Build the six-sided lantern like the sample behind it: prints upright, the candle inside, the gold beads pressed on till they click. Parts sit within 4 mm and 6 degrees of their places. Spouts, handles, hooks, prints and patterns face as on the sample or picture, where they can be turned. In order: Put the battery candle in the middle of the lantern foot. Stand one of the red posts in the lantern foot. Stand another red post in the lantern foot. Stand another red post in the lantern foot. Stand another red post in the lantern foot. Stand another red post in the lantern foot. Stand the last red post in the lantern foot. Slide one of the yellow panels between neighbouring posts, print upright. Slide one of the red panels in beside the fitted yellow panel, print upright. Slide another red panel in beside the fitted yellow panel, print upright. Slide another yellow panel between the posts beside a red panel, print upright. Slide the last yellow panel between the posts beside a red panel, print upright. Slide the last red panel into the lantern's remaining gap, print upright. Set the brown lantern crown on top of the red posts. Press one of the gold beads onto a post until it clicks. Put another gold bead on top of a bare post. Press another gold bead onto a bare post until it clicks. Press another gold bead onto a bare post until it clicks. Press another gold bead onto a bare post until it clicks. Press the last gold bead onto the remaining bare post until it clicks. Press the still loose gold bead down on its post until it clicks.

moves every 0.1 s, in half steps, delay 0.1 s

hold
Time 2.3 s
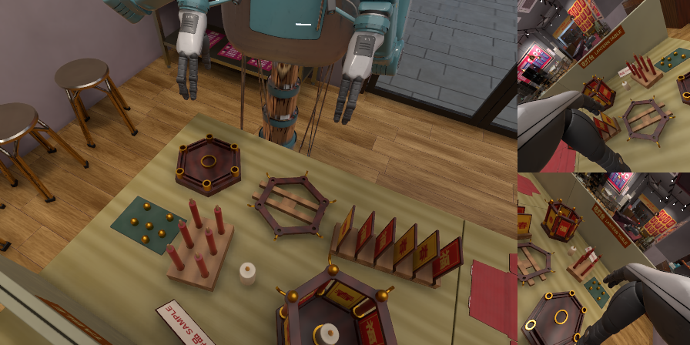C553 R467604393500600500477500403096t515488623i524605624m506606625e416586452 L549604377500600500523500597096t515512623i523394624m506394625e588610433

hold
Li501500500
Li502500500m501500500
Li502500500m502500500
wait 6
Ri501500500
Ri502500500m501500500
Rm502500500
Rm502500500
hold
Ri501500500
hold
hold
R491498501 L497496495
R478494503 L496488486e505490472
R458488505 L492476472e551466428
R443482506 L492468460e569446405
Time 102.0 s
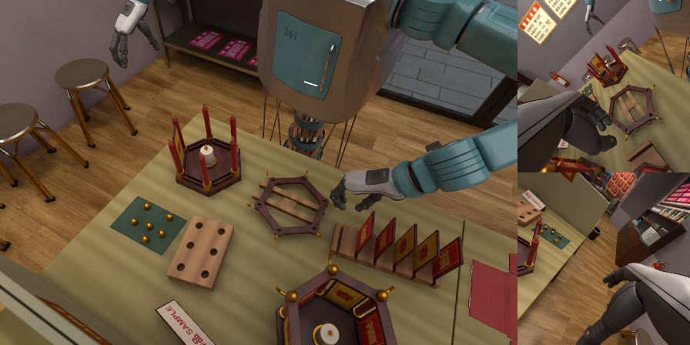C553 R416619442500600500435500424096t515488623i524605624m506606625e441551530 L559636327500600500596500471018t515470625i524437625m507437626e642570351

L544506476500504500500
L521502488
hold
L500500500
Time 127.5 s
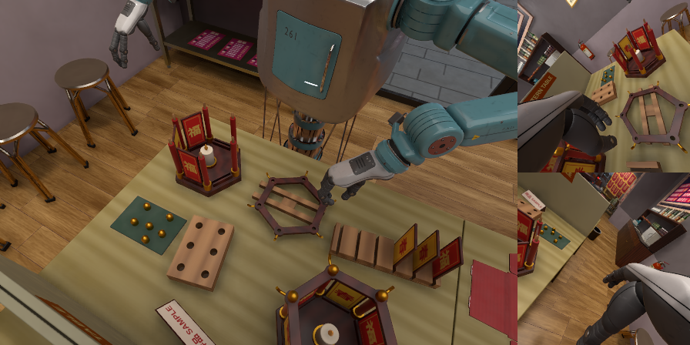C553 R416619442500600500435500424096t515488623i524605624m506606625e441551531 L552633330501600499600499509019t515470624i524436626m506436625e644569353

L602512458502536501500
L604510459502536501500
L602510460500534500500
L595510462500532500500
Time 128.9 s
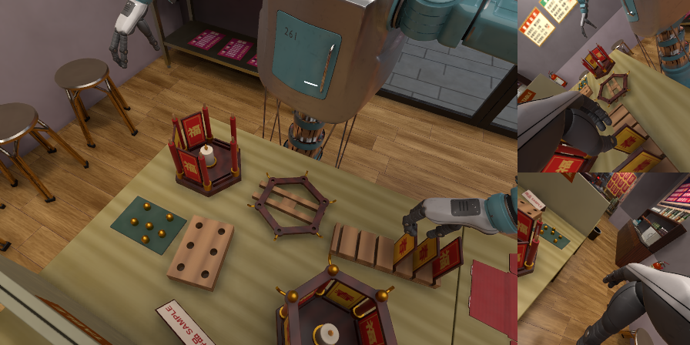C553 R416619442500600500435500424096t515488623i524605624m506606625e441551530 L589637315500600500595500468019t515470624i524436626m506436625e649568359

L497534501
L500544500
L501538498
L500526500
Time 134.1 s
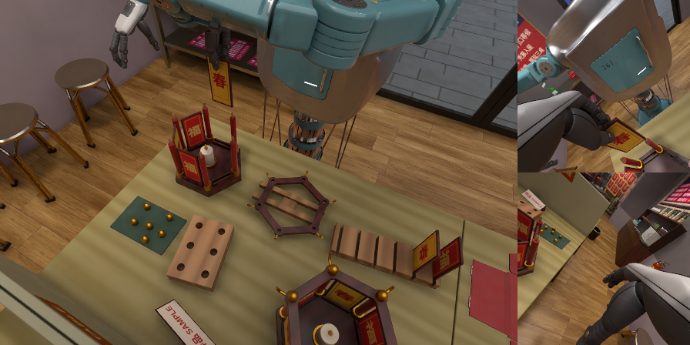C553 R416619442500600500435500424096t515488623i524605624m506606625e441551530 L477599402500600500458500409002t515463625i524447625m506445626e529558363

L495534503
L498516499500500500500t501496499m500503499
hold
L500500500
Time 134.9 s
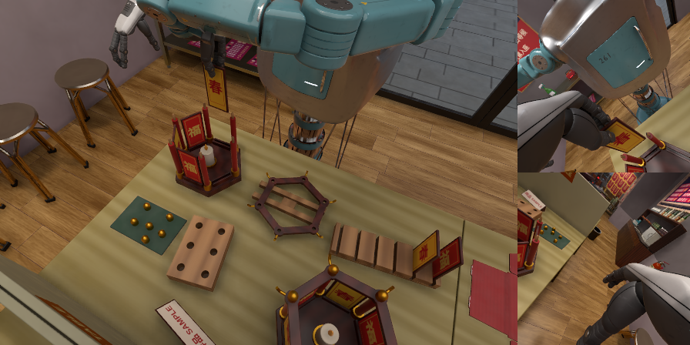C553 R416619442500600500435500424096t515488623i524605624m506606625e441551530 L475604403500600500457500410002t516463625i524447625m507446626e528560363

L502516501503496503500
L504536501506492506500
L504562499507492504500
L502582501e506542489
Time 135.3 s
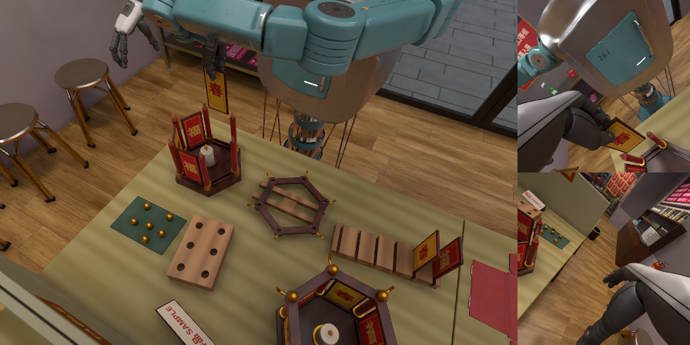C553 R416619442500600500435500424096t515488623i524605624m506606625e441551530 L476609403497600502460501408002t516463625i524447625m507446626e530565359

L499590502500500500500
L500590500
L500584500
L500574500e504556508
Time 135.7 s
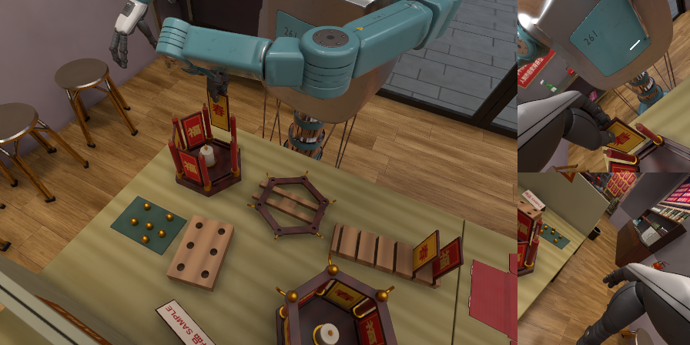C553 R416619442500600500435500424096t515488623i524605624m506606625e441551530 L476628403497600503461502408002t516463625i524447625m507446626e530575360

L500550500e503538505
L500526500
hold
L500502500
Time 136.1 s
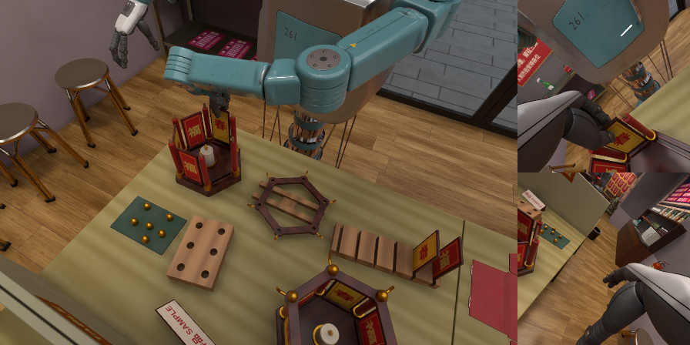C553 R416619442500600500435500424096t515488623i524605624m506606625e441551530 L476638403497600503461502408002t516463625i524447625m507446626e530580361

hold
hold
hold
L499504502
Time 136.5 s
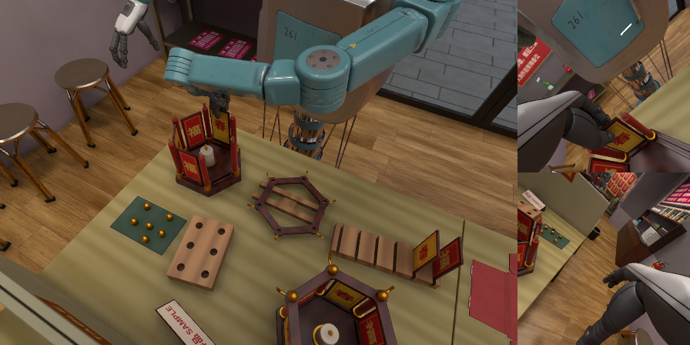C553 R416619442500600500435500424096t515488623i524605624m506606625e441551530 L476638403497600503461501408002t516463625i524447625m507446626e530580361

L499506502
L499510502
L500510500
L500512500500498500500
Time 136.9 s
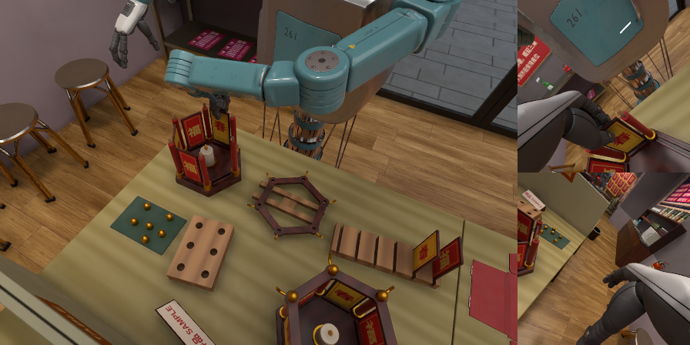C553 R416619442500600500435500424096t515488623i524605624m506606625e441551530 L476639403497600503461502408002t515463625i524447625m507446626e530582361

L498514499
L498518499499496497500
L498520499499494497500
L498514499
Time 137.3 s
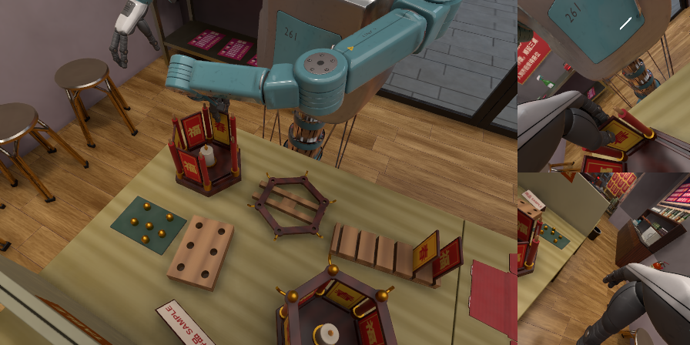C553 R416619442500600500435500424096t515488623i524605624m506606625e441551530 L475642403498600502463502407002t516463625i524447625m507446626e530583362

hold
hold
L500504500
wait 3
L500498500
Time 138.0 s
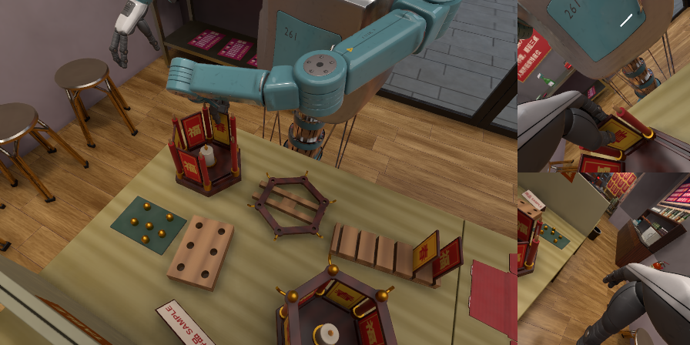C553 R416619442500600500435500424096t515488623i524605624m506606625e441551530 L475643403498600502464501407002t515463625i524447625m507446626e530584362

L500492500
L503490499501500504500
L504490499500502506500
hold
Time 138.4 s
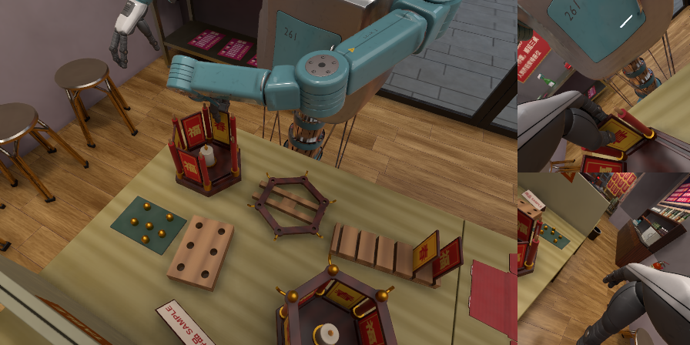C553 R416619442500600500435500424096t515488623i524605624m506606625e441551530 L476641403496600502463500407002t516463625i524447625m507446626e531583360

hold
hold
hold
hold
L499502502500502500500
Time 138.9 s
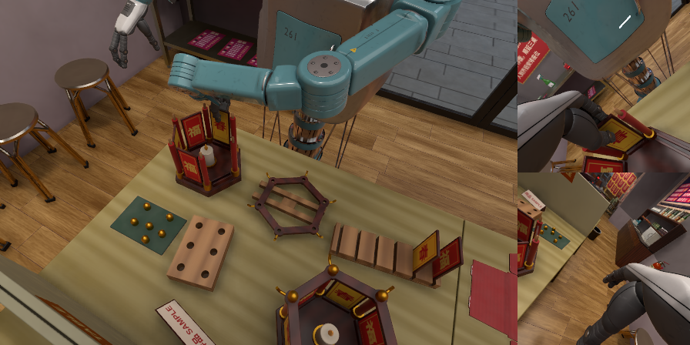C553 R416619442500600500435500424096t515488623i524605624m506606625e441551530 L476641403495600502463500407002t516463625i524447625m507446626e531583360

L501506504500504500500
L501510503500504500500
L500512500
L498512499
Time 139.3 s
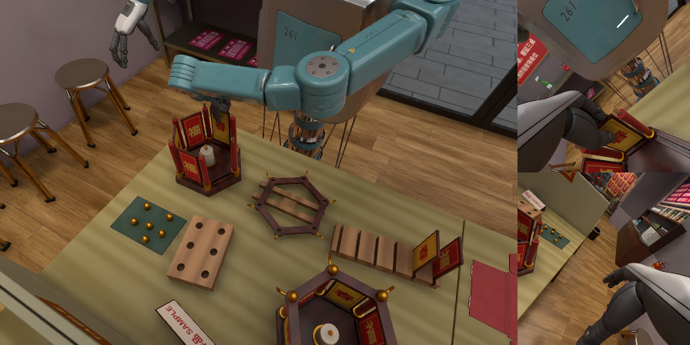C553 R416619442500600500435500424096t515488623i524605624m506606625e441551530 L476643404495600503461500408002t516463625i524447625m507446626e531584361

L498514499501498498500
L498518499501494496500
L496520499501494496500e501522509
L496514499501496498500e501520509
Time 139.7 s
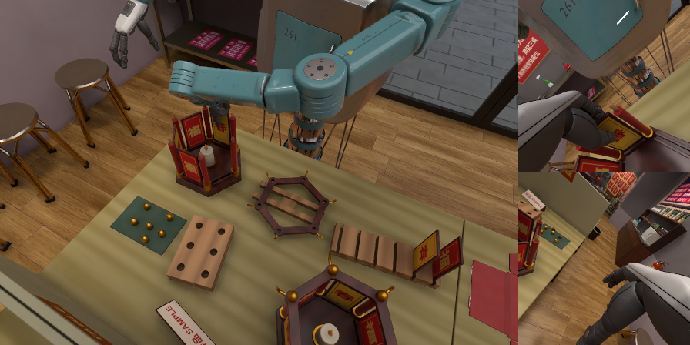C553 R416619442500600500435500424096t515488623i524605624m506606625e441551530 L475646404497600503464502407002t516463625i524447625m507446626e531586363

hold
L500504500
hold
hold
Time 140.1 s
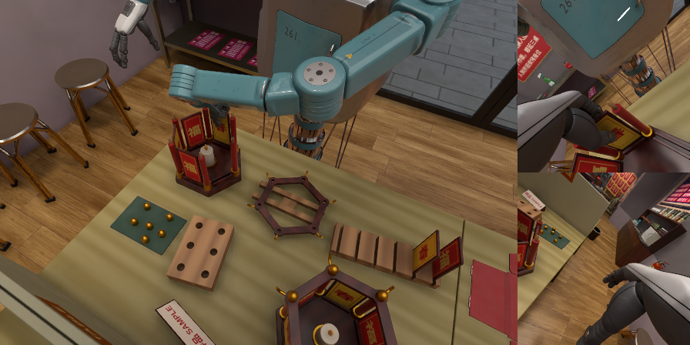C553 R416619442500600500435500424096t515488623i524605624m506606625e441551530 L475646404497600503464502407002t516463625i524447625m507446626e531588363

hold
L500498500
L500492500
L503490499499500502500
L503490499501502504500
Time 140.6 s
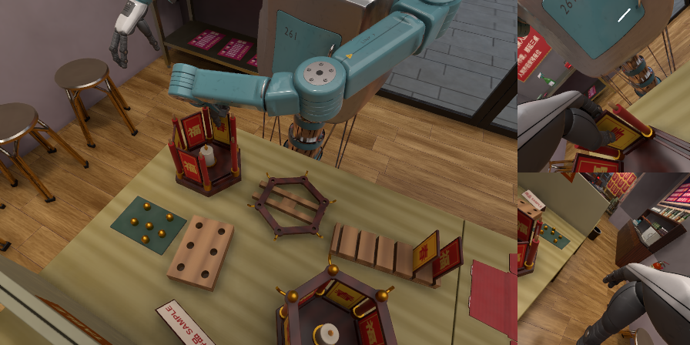C553 R416619442500600500435500424096t515488623i524605624m506606625e441551530 L475645404497600503464502407002t516463625i524447625m507446626e531587362

L502494501501502504500
L500498500
hold
hold
hold
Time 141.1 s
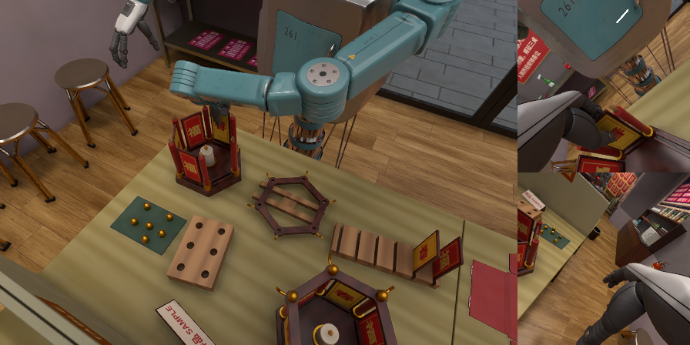C553 R416619442500600500435500424096t515488623i524605624m506606625e441551530 L475644403495600503463501407002t516463625i524447625m507446626e532587361

L499504502500502500500
L497506501500506500500
L498508499
L500508500
L500508500
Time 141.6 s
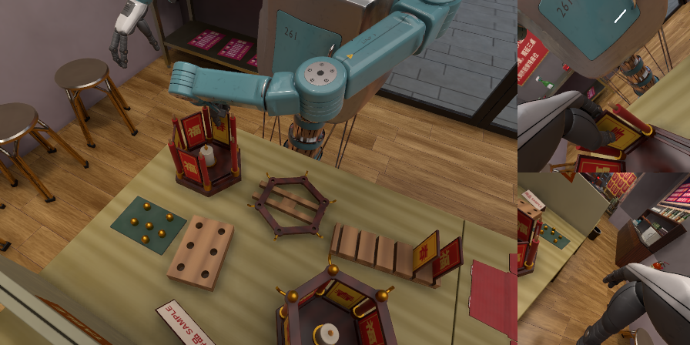C553 R416619442500600500435500424096t515488623i524605624m506606625e441551530 L475646404495600503461501408002t516463625i524447625m507446626e531587363

L500508500
hold
hold
hold
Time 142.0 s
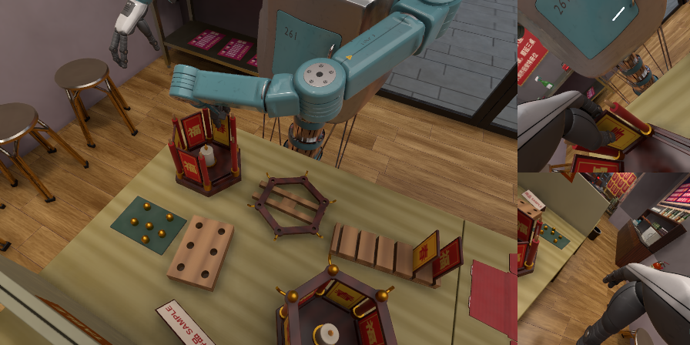C553 R416619442500600500435500424096t515488623i524605624m506606625e441551530 L475647404495600503461501408002t516463625i524447625m507446626e531588363

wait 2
L500506500500502500500
L500512500501504498500
L498514499
L497512501499504497500
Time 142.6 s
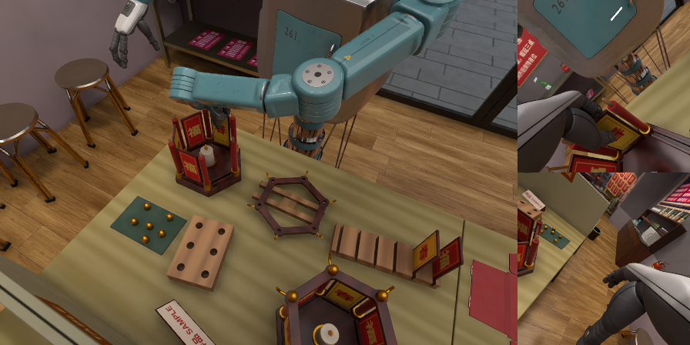C553 R416619442500600500435500424096t515488623i524605624m506606625e441551530 L475649404496600504459502409002t516463625i524447625m507446626e530589365

L500508500
hold
hold
hold
hold
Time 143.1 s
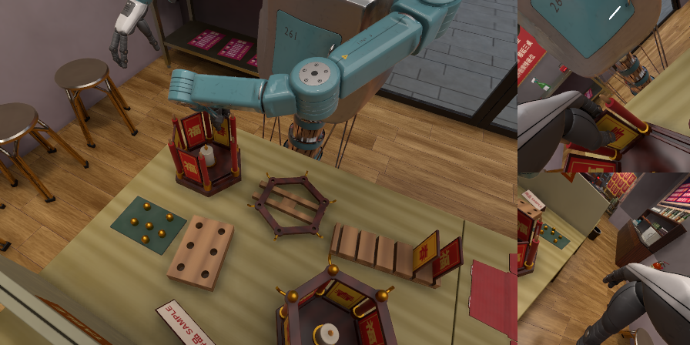C553 R416619442500600500435500424096t515488623i524605624m506606625e441551530 L475650404497600503458502409002t516463625i524447625m507446626e530589366

Lt500498499i500501500m500501499
Lt499500500i500501500m500501500
L500498500t500501500i500499500m500499500
Lt500502500i500498500m500498500
Lt500502500i500497500m500497500
L500496500t500503500i500497500m500497500
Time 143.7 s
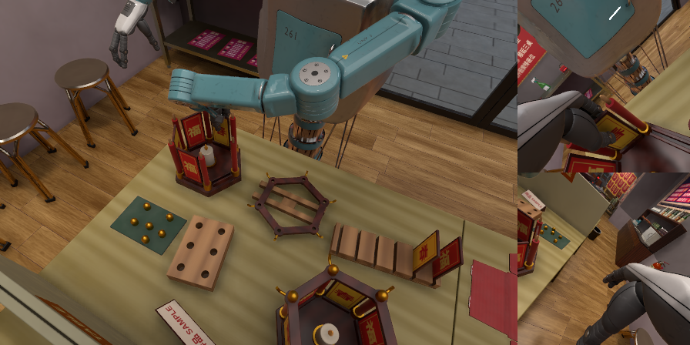C553 R416619442500600500435500424096t515488623i524605624m506606625e441551530 L475650404497600503458502409005t515465625i524446626m507445626e530589366

L500480500t500506500i500492500m500492500
L500462500t500504500
L500440500e499466485
L500424500e499458483
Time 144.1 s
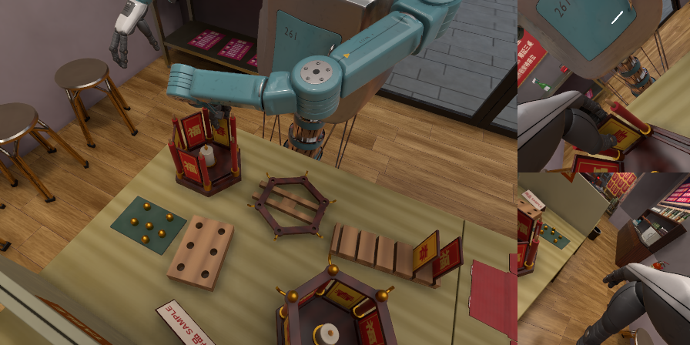C553 R416619442500600500435500424096t515488623i524605624m506606625e441551530 L475644404497600503458502409017t515470625i524438625m507437626e530585363

L508418494t500499500i499499500e506458477
L517422487e516462470
L528442478503492499500e531472458
L542466470501484498500
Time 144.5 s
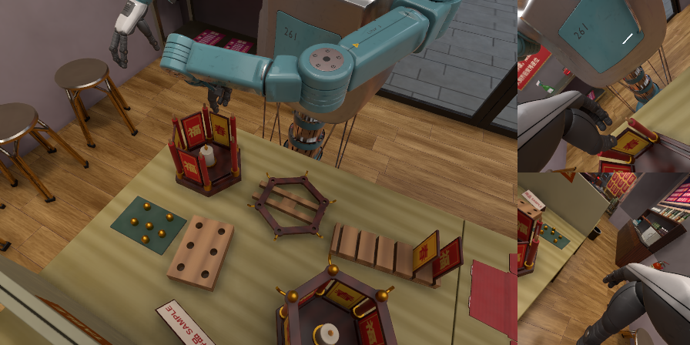C553 R416619442500600500435500424096t515488623i524605624m506606625e441551530 L477627402497600503459501409018t515470625i524437626m507436626e533577357

L554486459501476498500
L567500451501470498500
L578508442501466498500
L587510434501466498500e617504431
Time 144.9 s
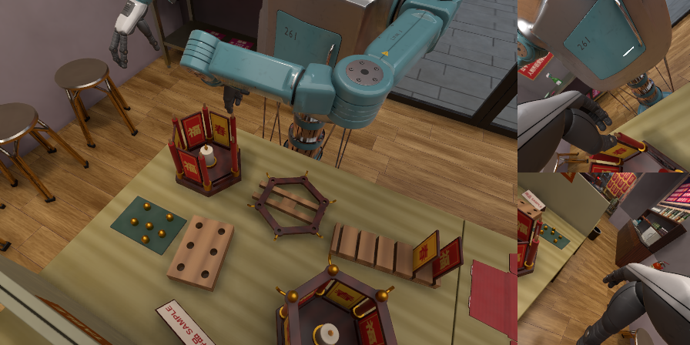C553 R416619442500600500435500424096t515488623i524605624m506606625e441551530 L490625392497600502477502403018t515469625i523437626m507436626e551578342

L590510433501466498500e624498442
L590510433501466498500e628498456
L590510433501466498500e630500469
L590510433501464498500e633498481
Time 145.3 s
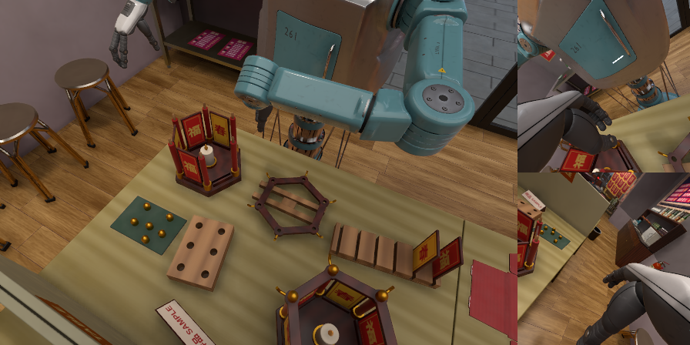C553 R416619442500600500435500424096t515488623i524605624m506606625e441551530 L509627378497600502503502400018t515469625i523437626m507436626e579578332

L590510433501464498500e633496493
L590510433501466498500e628494507
L590510433501466498500e625490518
L590512433501466498500
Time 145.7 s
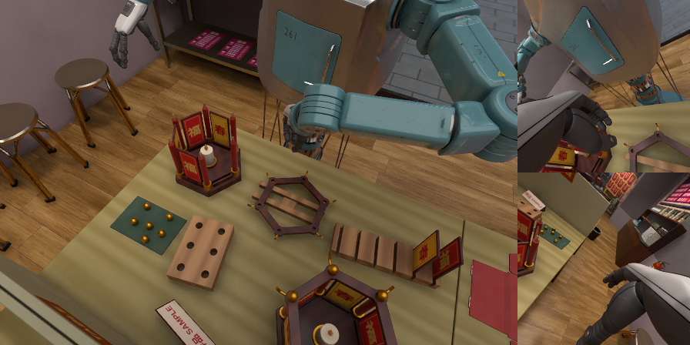C553 R416619442500600500435500424096t515488623i524605624m506606625e441551530 L529629364497600501529502404018t515469625i523437626m507436626e607576333

L588510432501466498500
L588510430499466497500
L590510431499466497500
L590510433501466498500
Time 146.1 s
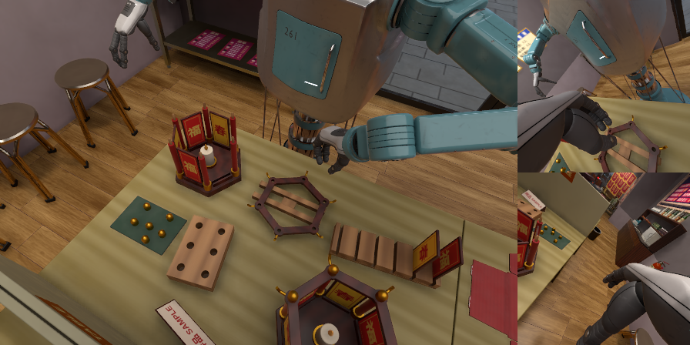C553 R416619442500600500435500424096t515488623i524605624m506606625e441551530 L548631349497600501552502415018t515469625i523437626m507436626e630574342

L590510433501464498500
L590510433499464497500
L588510432499466497500
L588510432501466498500
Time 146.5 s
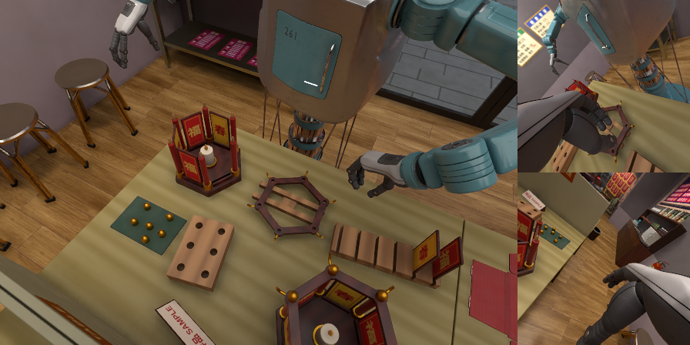C553 R416619442500600500435500424096t515488623i524605624m506606625e441551530 L568633335498600500573502432018t515469625i523437626m507436626e643569353

L590510433501466498500
L590510433499466497500
L587510434499466497500e522496524
L581510438499468497500
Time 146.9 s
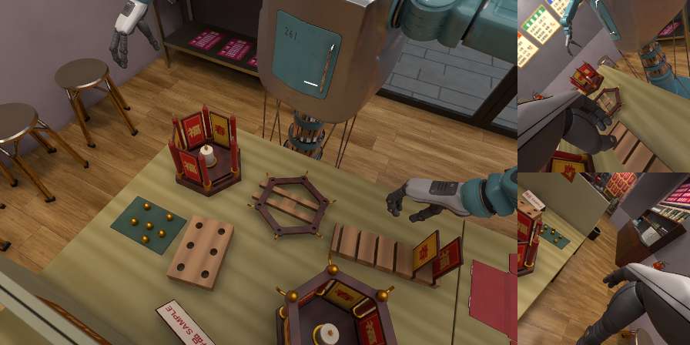C553 R416619442500600500435500424096t515488623i524605624m506606625e441551530 L587635321499600500588501452018t515469625i523437626m507436626e649567359

L562508453501474498500
L542504468501484498500
L520502484498492499500
hold
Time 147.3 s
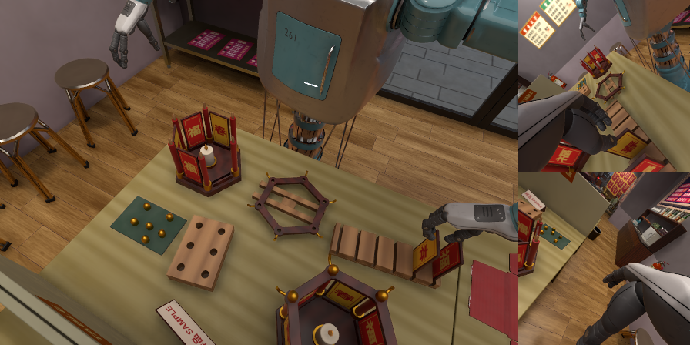C553 R416619442500600500435500424096t515488623i524605624m506606625e441551530 L599637311500600500595501467018t515469625i523437626m507436626e650567360

hold
L500500500
hold
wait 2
L498510499
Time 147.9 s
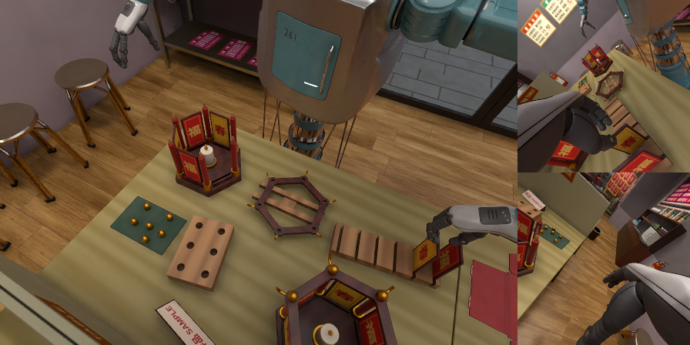C553 R416619442500600500435500424096t515488623i524605624m506606625e441551530 L599637311500600500595500468018t515469625i523437626m507436626e650566360

L498520499501500498500
L500534500
L500542500
L500536500
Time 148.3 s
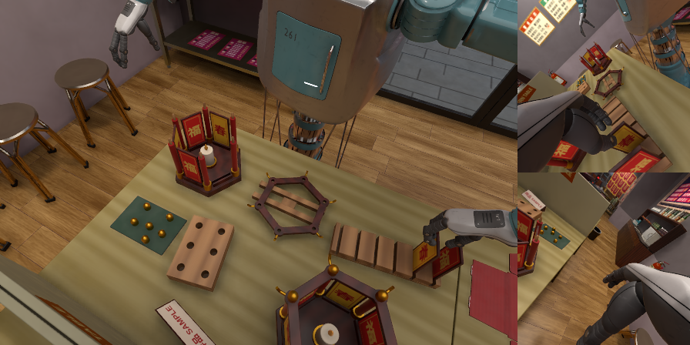C553 R416619442500600500435500424096t515488623i524605624m506606625e441551530 L599642311500600500595500468018t515469625i523437626m507436626e649568358

L500526500
L500512500
hold
L500500500
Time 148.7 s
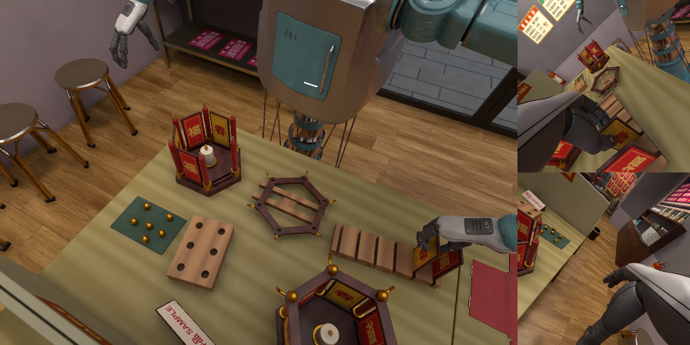C553 R416619442500600500435500424096t515488623i524605624m506606625e441551530 L599647311500600500595500468018t515469625i523437626m507436626e648568357

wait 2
Lt500493500i500505500m500506500
hold
Lt500493500i500506500m500506500
Lt500494499i500506499m500507499
Lt500494499i500506499m500506499
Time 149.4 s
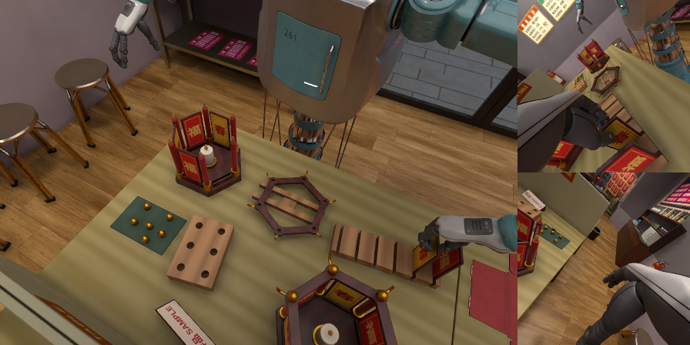C553 R416619442500600500435500424096t515488623i524605624m506606625e441551530 L599647311500600500595500468005t515462625i524442626m507443626e648568357

Lt500498499i500504500m500501499
Lt500495499i500501500m499501499
Li500500499
L500492500
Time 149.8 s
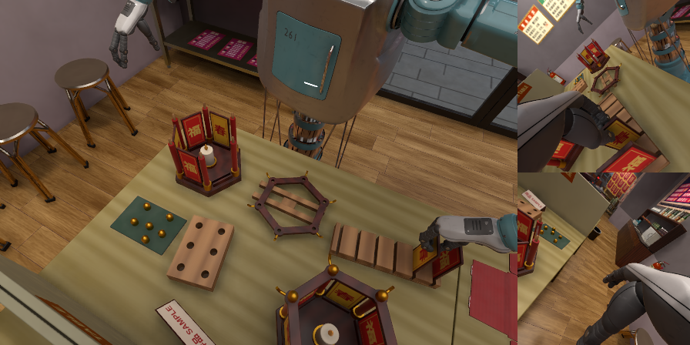C553 R416619442500600500435500424096t515488623i524605624m506606625e441551530 L599647311500600500595500468002t515462625i524445626m507444626e648568357

L500474500
L497452501
L494434504
L479428512500502500500
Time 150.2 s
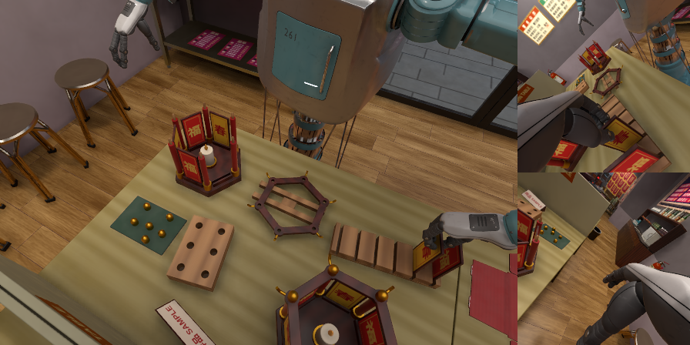C553 R416619442500600500435500424096t515488623i524605624m506606625e441551530 L599639311500600500595500468002t515461625i524443625m506444626e650566360

L458430520502504501500
L436442529502510501500
L417458540500514500500
L405468546500516500500
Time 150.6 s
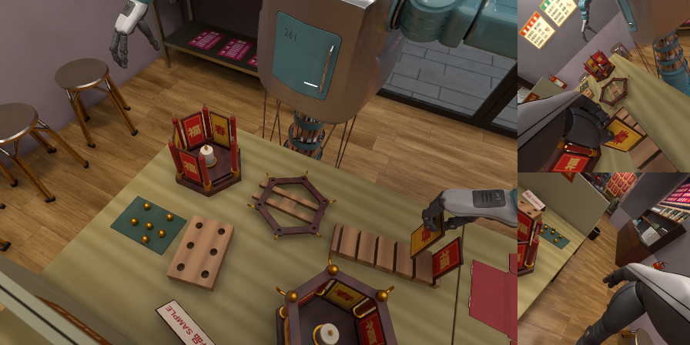C553 R416619442500600500435500424096t515488623i524605624m506606625e441551530 L588626316500600500593500463002t515461625i524443625m506444626e650566360

L402472548500516500500
L402472548502516501500
L402474548501516503500
L400474547499516502500e451512452
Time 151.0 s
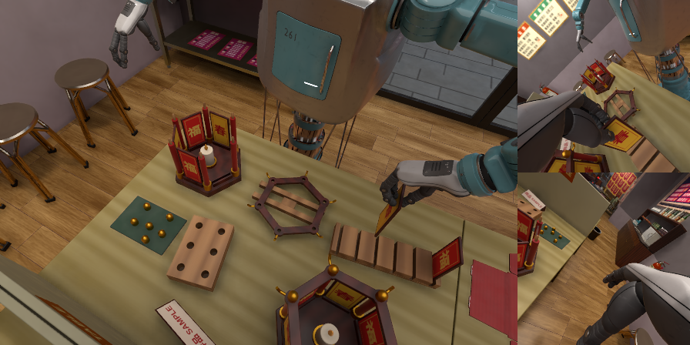C553 R416619442500600500435500424096t515488623i524605624m506606625e441551530 L567620326501600500588499452002t515461625i524443625m506444626e643569352

L400472547500514500500e443504450
L402472548502514501500e432504450
L402474548502514501500
L402474548499516502500
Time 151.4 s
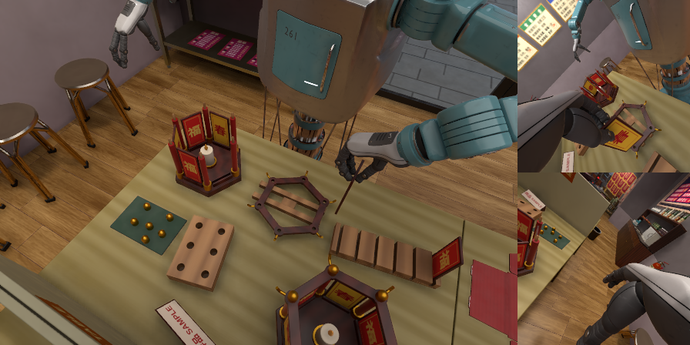C553 R416619442500600500435500424096t515488623i524605624m506606625e441551530 L546614336501600500582499443002t515461625i524443625m506444626e628570341

L402472548499516502500
L402472548500514500500
L400474547500514500500e399492469
L400474547501516503500e392486477
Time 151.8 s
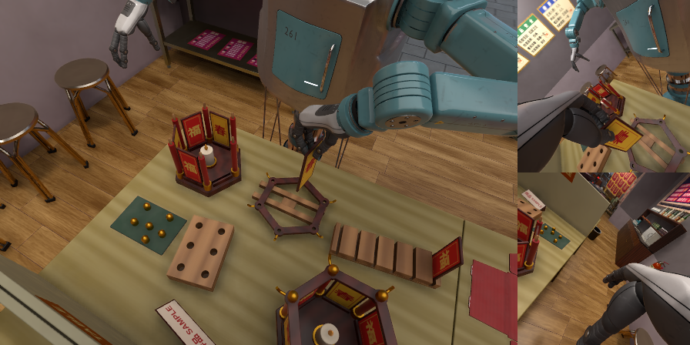C553 R416619442500600500435500424096t515488623i524605624m506606625e441551530 L525608347501600500575499434002t515461625i524443625m506444626e607570333

L402472548501516503500
L404472548499514502500
L402472548499514502500
L402474548500514500500
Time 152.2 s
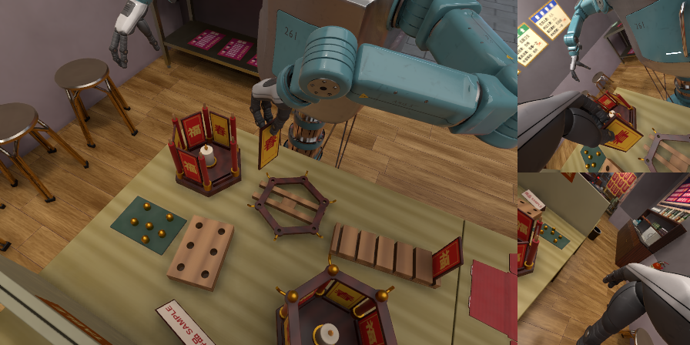C553 R416619442500600500435500424096t515488623i524605624m506606625e441551530 L503602357500600500567500426002t515461625i524443625m506444626e583567331

L402474548500516500500e389478522
L410482544499514502500
L422500537499512502500
L445520526499508502500
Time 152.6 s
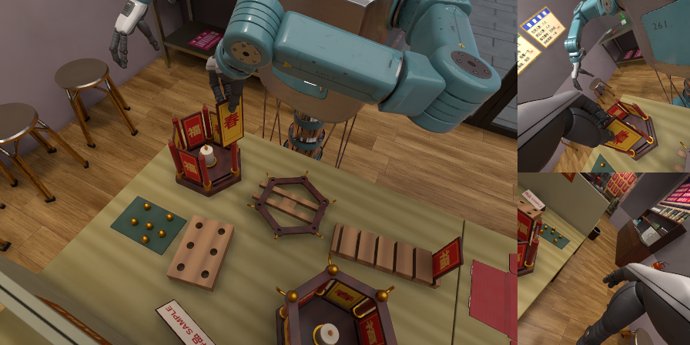C553 R416619442500600500435500424096t515488623i524605624m506606625e441551530 L483598366501600500559499419002t515461625i524443625m506444626e561564336

L473534512499504502500
L492532504
L500516500
hold
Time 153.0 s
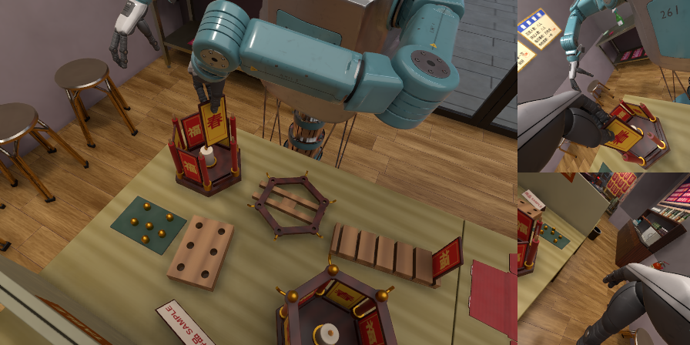C553 R416619442500600500435500424096t515488623i524605624m506606625e441551530 L478604369500600500556500417002t515461625i524443625m506444626e557568338

hold
L500500500
hold
hold
